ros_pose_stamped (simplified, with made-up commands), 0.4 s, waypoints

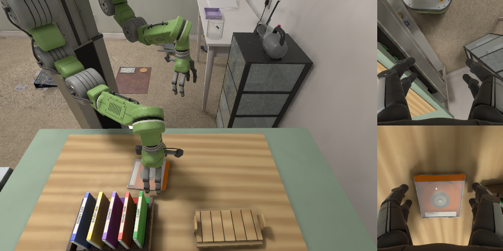R 534 -290 44, 0 0 -100, 41 -91 0, 126, tips 19 -71 147, 18 71 147, -18 72 147, -18 -72 147. L 424 119 102, 10 1 -99, 0 100 1, 100, tips 18 59 147, 18 -58 147, -18 -59 147, -18 59 147. Base. Camera 770 -545 662, -29 60 -75, 88 47 4
right_pose: {position: {x: 0.5338, y: -0.2900, z: 0.0444}, orientation: {x: 0.978, y: 0.209, z: -0.001, w: 0.002}}
right_gripper: {position: 0.1261}
right_thumb: {thumb_x: 0.0185, thumb_y: -0.0713, thumb_z: 0.1469}
right_index: {index_x: 0.0184, index_y: 0.0715, index_z: 0.1471}
right_middle: {middle_x: -0.0184, middle_y: 0.0718, middle_z: 0.1468}
right_ring: {ring_x: -0.0184, ring_y: -0.0717, ring_z: 0.1467}
left_pose: {position: {x: 0.4236, y: 0.1193, z: 0.1017}, orientation: {x: 0.001, y: 0.999, z: 0.003, w: 0.052}}
left_gripper: {position: 0.1005}
left_thumb: {thumb_x: 0.0182, thumb_y: 0.0586, thumb_z: 0.1468}
left_index: {index_x: 0.0184, index_y: -0.0579, index_z: 0.1468}
left_middle: {middle_x: -0.0184, middle_y: -0.0588, middle_z: 0.1470}
left_ring: {ring_x: -0.0184, ring_y: 0.0587, ring_z: 0.1465}
base: {forward: 0.0000, left: 0.0000, turn_left: 0.000}

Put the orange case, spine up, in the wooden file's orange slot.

right_pose: {position: {x: 0.5333, y: -0.2901, z: 0.0165}, orientation: {x: 0.978, y: 0.209, z: -0.001, w: 0.002}}
right_thumb: {thumb_x: 0.0185, thumb_y: -0.0703, thumb_z: 0.1469}
right_index: {index_x: 0.0184, index_y: 0.0704, index_z: 0.1471}
right_middle: {middle_x: -0.0184, middle_y: 0.0708, middle_z: 0.1468}
right_ring: {ring_x: -0.0184, ring_y: -0.0706, ring_z: 0.1468}
left_pose: {position: {x: 0.4235, y: 0.1192, z: 0.1018}, orientation: {x: 0.001, y: 0.999, z: 0.003, w: 0.052}}
left_gripper: {position: 0.1009}
left_thumb: {thumb_x: 0.0182, thumb_y: 0.0587, thumb_z: 0.1468}
left_index: {index_x: 0.0184, index_y: -0.0578, index_z: 0.1468}
left_middle: {middle_x: -0.0184, middle_y: -0.0586, middle_z: 0.1470}
left_ring: {ring_x: -0.0184, ring_y: 0.0584, ring_z: 0.1466}
base: {forward: 0.0001, left: 0.0000, turn_left: 0.000}
